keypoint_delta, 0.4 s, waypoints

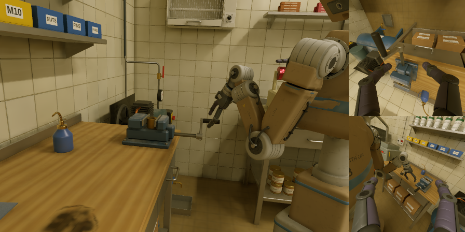R 534 23 1087, -84 14 -52, -54 -25 81, 126, tips 0 -74 146, 0 74 147. L 165 255 973, -35 84 42, -15 39 -91, 69, tips 0 43 146, 0 -42 146. Camera 1296, 1 25 97, 100 -5 0

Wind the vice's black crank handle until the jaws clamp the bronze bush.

done
